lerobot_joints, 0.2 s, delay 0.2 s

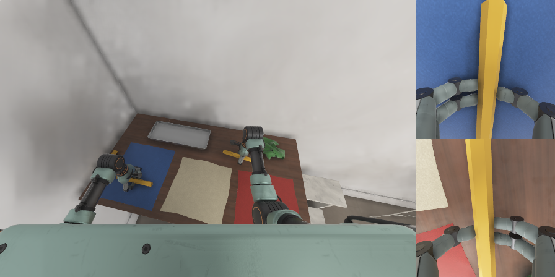R joints 13 -7 87 -4 -98 21, 503 -180 838, 1 4 -100, 94 -35 0, 20, tips 0 -21 129, 12 17 130, -12 17 130. L joints -10 31 99 30 -87 -7, 377 398 802, 0 0 -100, -98 20 0, 20, tips 0 22 130, 12 -16 130, -12 -16 130. Torso joints 807. Base. Head 0 55. Camera 143 9 1558, 56 0 -83, 0 -100 1
{"right_j1.pos": 12.7, "right_j2.pos": -6.8, "right_j3.pos": 86.8, "right_j4.pos": -4.3, "right_j5.pos": -97.9, "right_j6.pos": 21.0, "right_grip.pos": 16, "right_thumb_x.pos": 0.0, "right_thumb_y.pos": -20.8, "right_thumb_z.pos": 129.3, "right_index_x.pos": 11.5, "right_index_y.pos": 16.7, "right_index_z.pos": 130.5, "right_middle_x.pos": -11.5, "right_middle_y.pos": 16.6, "right_middle_z.pos": 130.3, "left_j1.pos": -10.3, "left_j2.pos": 31.0, "left_j3.pos": 99.1, "left_j4.pos": 30.2, "left_j5.pos": -87.1, "left_j6.pos": -7.1, "left_grip.pos": 16, "left_thumb_x.pos": 0.0, "left_thumb_y.pos": 21.5, "left_thumb_z.pos": 130.0, "left_index_x.pos": 11.5, "left_index_y.pos": -15.9, "left_index_z.pos": 129.9, "left_middle_x.pos": -11.5, "left_middle_y.pos": -16.1, "left_middle_z.pos": 130.1, "t1.pos": 807.5, "forward.pos": 0.0, "left.pos": 0.0, "turn_left.pos": 0.0, "pan.pos": 0.1, "tilt.pos": 54.9}

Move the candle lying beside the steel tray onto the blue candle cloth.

{"right_j1.pos": 12.7, "right_j2.pos": -6.8, "right_j3.pos": 86.8, "right_j4.pos": -4.4, "right_j5.pos": -98.0, "right_j6.pos": 21.0, "right_grip.pos": 5, "right_thumb_x.pos": 0.0, "right_thumb_y.pos": -18.6, "right_thumb_z.pos": 127.9, "right_index_x.pos": 11.5, "right_index_y.pos": 14.2, "right_index_z.pos": 129.5, "right_middle_x.pos": -11.5, "right_middle_y.pos": 14.3, "right_middle_z.pos": 129.1, "left_j1.pos": -10.4, "left_j2.pos": 31.2, "left_j3.pos": 99.0, "left_j4.pos": 30.4, "left_j5.pos": -86.9, "left_j6.pos": -7.1, "left_grip.pos": 15, "left_thumb_x.pos": 0.0, "left_thumb_y.pos": 21.6, "left_thumb_z.pos": 129.1, "left_index_x.pos": 11.5, "left_index_y.pos": -14.8, "left_index_z.pos": 129.8, "left_middle_x.pos": -11.5, "left_middle_y.pos": -15.0, "left_middle_z.pos": 130.0, "t1.pos": 807.5, "forward.pos": 0.0, "left.pos": 0.0, "turn_left.pos": 0.0, "pan.pos": 0.1, "tilt.pos": 54.9}
